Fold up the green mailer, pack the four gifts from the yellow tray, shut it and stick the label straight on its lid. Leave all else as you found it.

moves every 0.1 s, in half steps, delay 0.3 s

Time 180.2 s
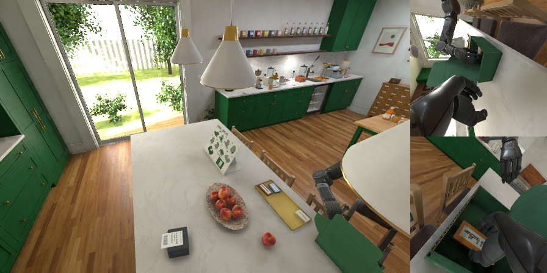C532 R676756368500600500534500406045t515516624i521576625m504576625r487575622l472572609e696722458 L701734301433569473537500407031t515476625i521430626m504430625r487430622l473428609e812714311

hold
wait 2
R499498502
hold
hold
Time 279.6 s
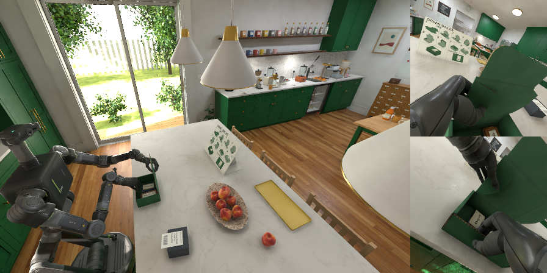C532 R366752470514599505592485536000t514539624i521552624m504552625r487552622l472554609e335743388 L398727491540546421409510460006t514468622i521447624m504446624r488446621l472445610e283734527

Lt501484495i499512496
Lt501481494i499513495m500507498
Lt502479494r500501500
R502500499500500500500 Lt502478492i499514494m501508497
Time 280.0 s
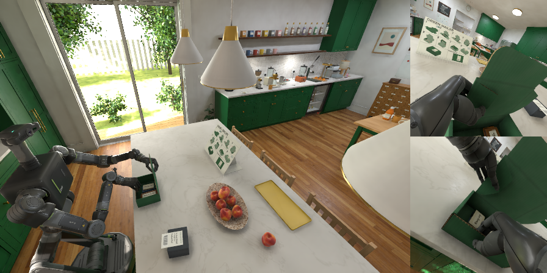C532 R366752470514599505592485536000t514539624i521552624m504552625r487552622l472554609e335743388 L398727491540546421409510460005t514468623i521448624m504448624r488446621l472448610e283734527

Lt502476491i497514494r500501500
Lt502475491i497515494m501508496r500502499
R501502498 Lt502474490i497516493
Lm500509495
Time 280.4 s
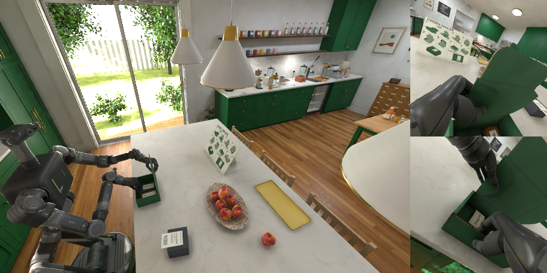C532 R366751470513599505592486536000t515539624i521552624m504552625r487552622l472553609e335743388 L398727491540546421409510460004t515468624i523449625m504449625r488447621l472448609e283734527

R499498498500500500500 Lt502472489i496516492
Lt501471488i494516492m500509495
Lt501470487i495517492m501510495
L499500498t502469486i497518491m501510494
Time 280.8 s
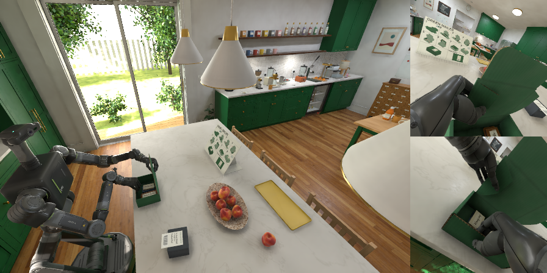C532 R366751470514599505592486536000t515539624i521552624m504552625r487552622l472553609e335743388 L398727491540546421409510460004t515468624i525450625m504449625r488448620l473448609e283734527

Rt501514495i499494498m500495498r501497499l500499500 Lt502476491i498514494m501508496
Rt500505498i500498499m500498499r500499500 Lt500492498i500505498m499503498l500501500
Rt500499500i500501500m500501500r500501500l500501500 Lt500501500i501500500m499500500r500499500l500499500
Rt500499500i500501500r500501500 Lt499501500i499499500m499499500r500498500l500498500
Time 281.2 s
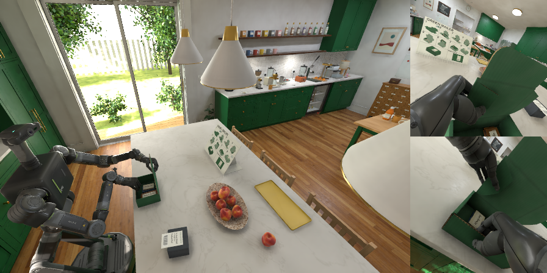C532 R366751470513599505592486536000t515539624i521552625m504552625r487552622l472553609e335743388 L399727491540546421409510460003t514468624i521449625m505449625r488448620l472448609e283734527

Rt500498500i500502500m500502500r500502500l500502500 Lt500502500i500498500m500498500r500497500l499498500
Rt500498500i500502500m500503500r500503500l500503500 Lt500502500i500498500m500497500r500497500l500497500
Rt500495500i500506500m500507500r500507499l500506500 Lt500505500i500493500m500492500r500493500l500494500
Rt500490500i500512501m500513500r500514500l499512500 Lt500509499i499483499m500486499r500490501l500486500
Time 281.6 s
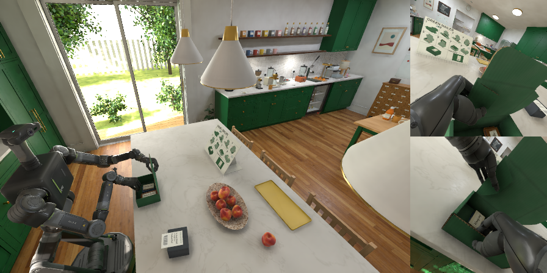C532 R366751470513599505592486536002t515537624i521554625m504553626r487553622l472554609e335743388 L399727491540546421409510460007t515470624i523448626m503448625r488447620l473447609e283734527

Rt500485500i500517501m500516500r500517499l500517500 Lt500509500i499482499m500487500r500489501l500490500
Rt500482500i500519501m500517500r500518500l500515501 Li498490499r500492501l500492500
Rt500482500i500519500m500516500r501512500l500518500 Li499499500l500495500
Rt500486500i500513500m500514500r500514500l501513500
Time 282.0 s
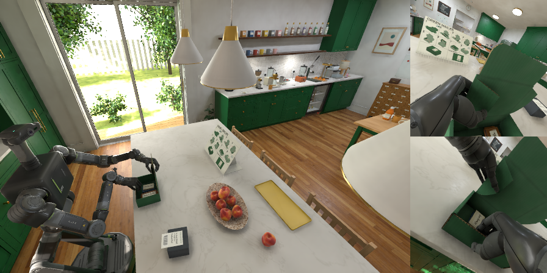C532 R366752470513599505592486536018t515530624i521563625m504563626r487564622l472564610e335743388 L398727491540546421409510460026t515478624i523437625m503437625r488438621l472437609e283734527

Lt501499500
Rl501505499 Lt501498500m501500500l500499500
Rr500502500 Lt501497500
Lt501497500
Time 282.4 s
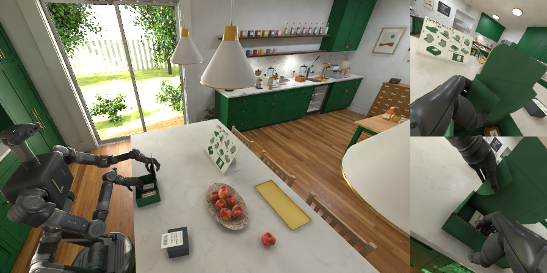C532 R366751470513599505592486536058t514510624i522584626m504583626r487582622l472584610e335743388 L398727491540546421409510460036t514483624i521432625m503432625r488432621l473430609e283734527

Lt501496500
hold
Lt501497500
Lt501497500
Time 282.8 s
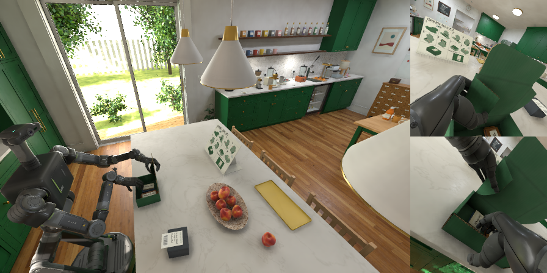C532 R366751470513599505592486536062t514508624i522585626m504585626r487586622l473588609e335743388 L398727491540546421409510460034t515481624i521432625m504432625r488432621l473430609e283734527

hold
hold
hold
hold
